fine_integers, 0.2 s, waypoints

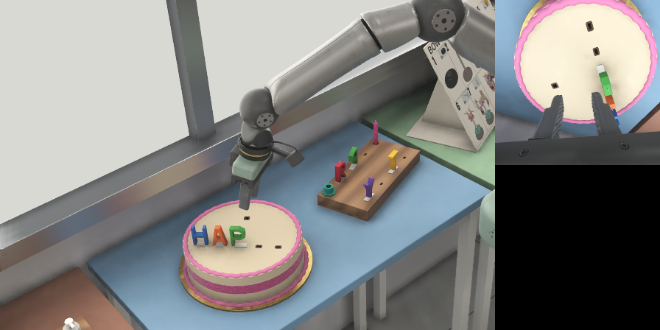R 423 561 955, 19 10 -98, -50 86 0, 34. Camera -624 1233 1882, 69 -45 -56, -60 -80 -10
42291,56087,95484,-7651,28306,766,3410

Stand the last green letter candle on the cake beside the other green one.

43436,51032,94772,-3696,29047,334,3410
